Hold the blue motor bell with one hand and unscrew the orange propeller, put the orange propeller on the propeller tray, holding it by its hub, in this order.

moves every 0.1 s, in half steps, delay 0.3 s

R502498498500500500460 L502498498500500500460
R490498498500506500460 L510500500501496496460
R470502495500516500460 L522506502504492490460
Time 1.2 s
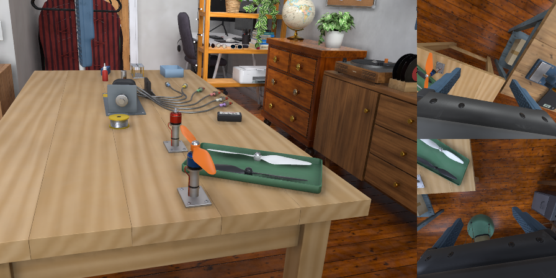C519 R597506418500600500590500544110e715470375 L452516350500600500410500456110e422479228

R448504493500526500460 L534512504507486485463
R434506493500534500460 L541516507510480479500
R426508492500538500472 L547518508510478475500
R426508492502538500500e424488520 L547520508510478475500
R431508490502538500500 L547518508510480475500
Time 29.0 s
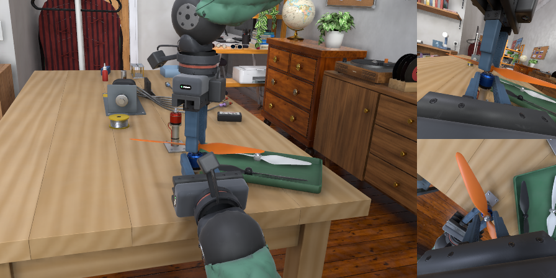C519 R495559411500600500530500595029e595444357 L494565413473483595596500527028e550624253

R501498496500498500500
R501498496500466500500e513546531
R501498494500424500500e542576562
R501498496500398502500e555592572 L498496498
R501498496498394502500e546600565
R501496496498394502500e532588548
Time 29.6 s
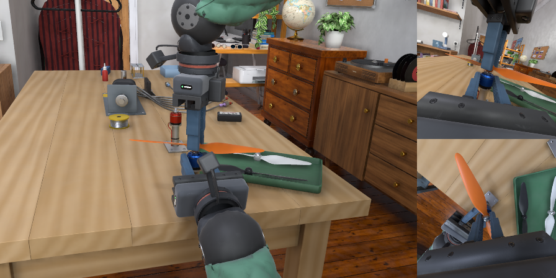C519 R495559411501600500521500598016e597446359 L494565413473483595596500527028e550624253

R499496496498390500500 L497496495
R499496496500392500500
R499496496500390500500
R501496496500390500500
R501496496498390500500
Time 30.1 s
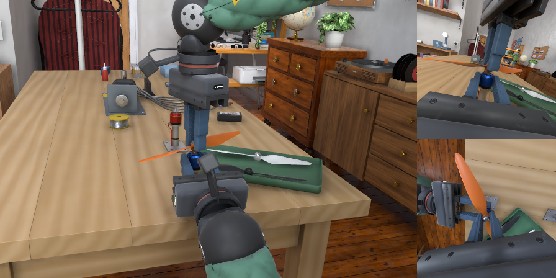C519 R495559411500600500433500574016e609462372 L494565413473483595596500527028e550624253

R501496496498392500500 L498496498
R501496496500392500500
R501496496500392500500
R501496496500390500500e493536505
R501496496498394500500
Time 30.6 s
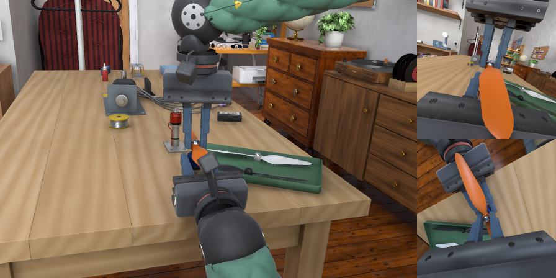C519 R495559411500600500401500485016e612469376 L494565413473483595596500527028e550624253

R501496496498394500500
R501494496500392500500
R501494496500392500500
R501494496500392500500
R501494496500390500500e492530501
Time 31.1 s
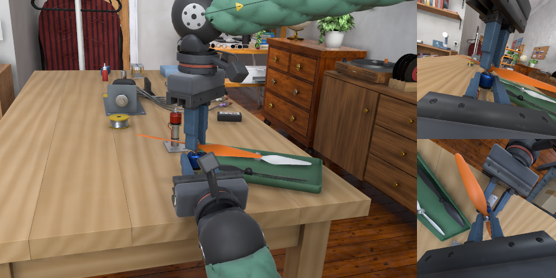C519 R495559411500600500457500410016e614475378 L494565413473483595596500527028e550624253

R501494496498390500500
R501494496498392500500
R501494496500394500500
R501494496500394500500
R501494496500392500500e488524498
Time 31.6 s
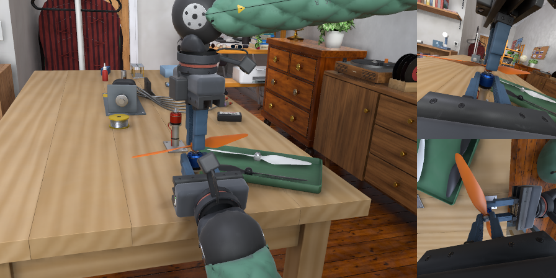C519 R495559411500600500552500415016e616479379 L494565413473483595596500527028e550624253

R501494496500392500500
R501494496500392500500
R501494496500394500500
R501494496500392500500
R501494496500394500500e484520497
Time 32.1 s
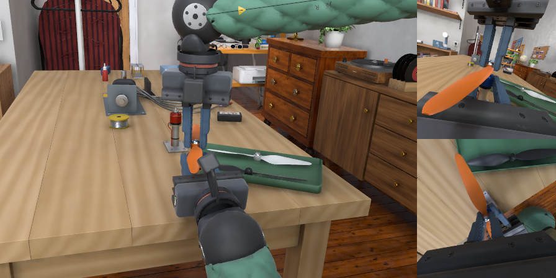C519 R495559411500600500600500496016e617483380 L494565413473483595596500527028e550625253

R501494496500394498500
R501492496500396498500
R501492496500428500500
hold
R501494496500494500500
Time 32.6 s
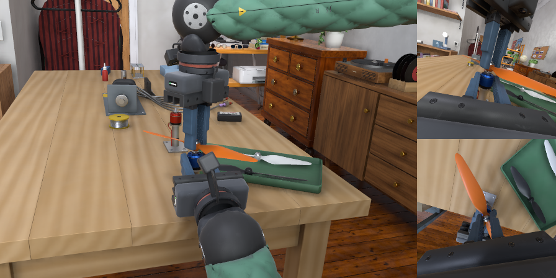C519 R495559411500600500559500581016e617486380 L494565413473483595596500527028e550624253

hold
hold
R501494496500502500513
hold
hold
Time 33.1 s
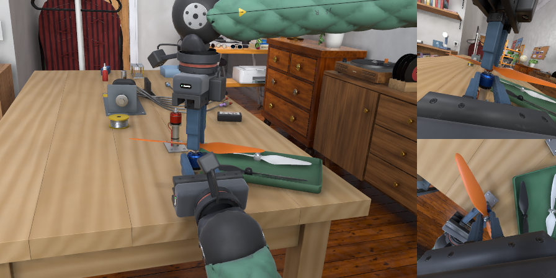C519 R495559411500600500530500595016e618487381 L494565413473483595596500527028e550624253

hold
R500496498
R500490498500510500500
R500480498500522500500
R500482498500554500500
R500490498500588500500
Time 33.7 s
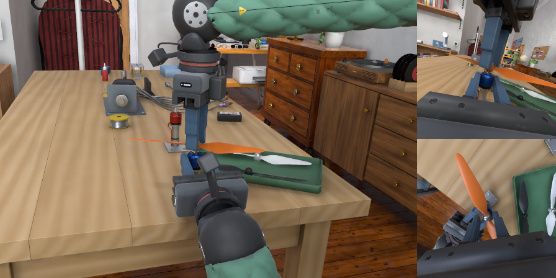C519 R495559411500600500531500595029e618487381 L494565413473483595596500527028e550624253

R500496498500606500500e483498493
R500496498500612500500
R501496496500610500500
R500498498500610500500
R500496498500610500500
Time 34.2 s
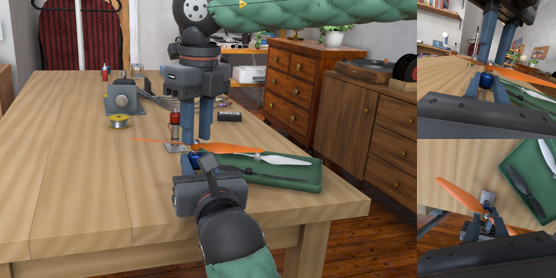C519 R495556411500600500578500562029e617484380 L494565413473483595596500527028e550625253

R500496498500610500500e483498493
R501496496500612500500
R500496498500614500500
R500498498500610500500e481500493
R500496498500610500500
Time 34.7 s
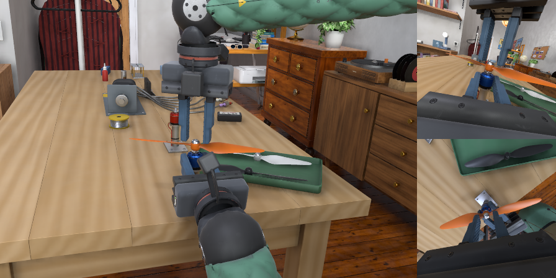C519 R495556411500600500595500468029e617481380 L494565413473483595596500527028e550625253

R501494496500612500500
R501496496500612500500
R500498498500610500500e479494490
R500498498500610500500
R500496498502610500500
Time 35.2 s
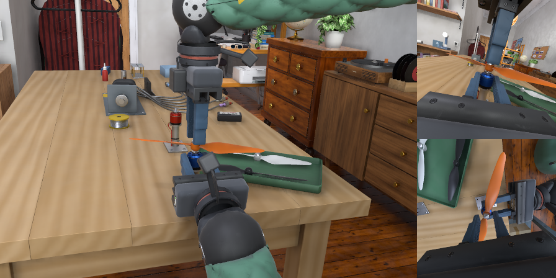C519 R495556411500600500532500405029e616477379 L494565413473483595596500527028e550624253

R501496496500612500500
R500496498500610500500
R500496498500612500500e478490488
R500496498500610500500
R500496498500612500500
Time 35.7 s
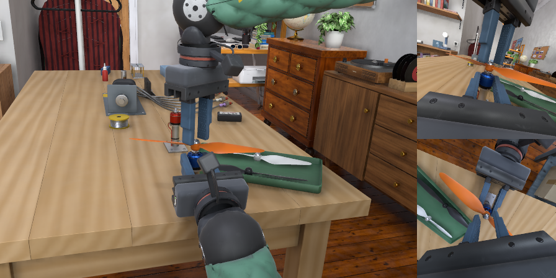C519 R495556411500600500429500430029e614471377 L494565413473483595596500527028e550625253

R500496498500610498500
R501496496500612498500
R501496496500612500500
R500496498500612500500
R500496498500610500500e470490483
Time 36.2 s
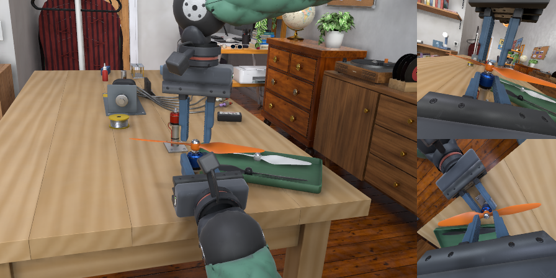C519 R495556411500600500403500523029e612465374 L494565413473483595596500527028e550624253

R500498498500610500500
R500494498500592500500
R503498496500570500500
R500496498500558500500
R499498496500554500500e460486473
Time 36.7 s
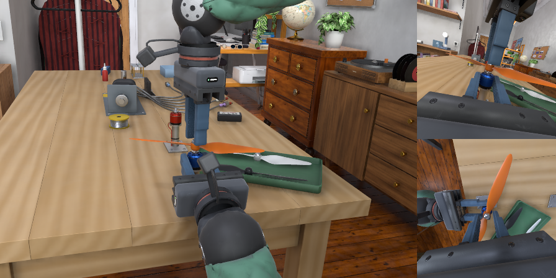C519 R495556411500600500469500595029e608458370 L494565413473483595596500527028e550624253

R501508496500544500500e436462449
R501514496500532500500e423464440 L497496495
R500510498500518500500e444490460
R500504500
hold
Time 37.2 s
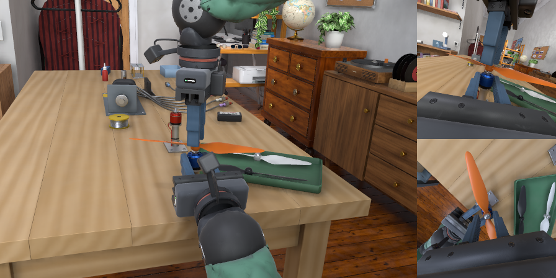C519 R495557411500600500522500598029e601449363 L494565413473483595596500527028e550625253

R502498498 L498496498
hold
hold
R502496498502500500471
hold
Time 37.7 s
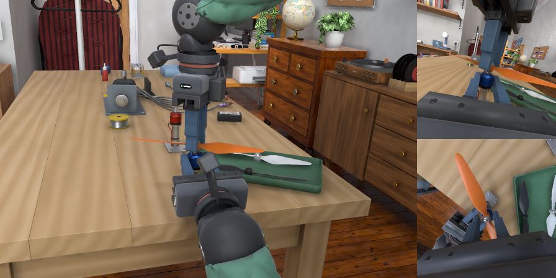C519 R495559411500600499530501595029e595445358 L494565413473483595596500527028e550625253

hold
R500498498
hold
hold
R501498496500484500500
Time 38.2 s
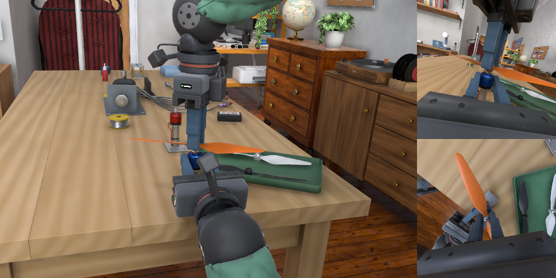C519 R495559411500600500530500595016e596444358 L494565413473483595596500527028e550625253

R501498496500444500500e528564549
R501498496500410500500e552592574
R501498496498396500500e547596567 L498496498
R501498496498392502500e535596557
R499496496498392502500
R499496496498392500500 L497496495
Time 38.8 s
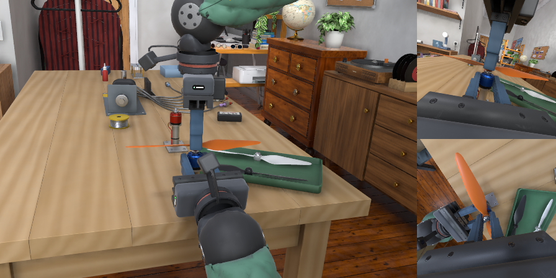C519 R495559411501600501485499599016e602451365 L494565413473483595596500527028e550625253

R499496496500390500500
R499496494500392500500
R501496496498392500500
R501496496498392500500 L498496498
R501496496500390500500
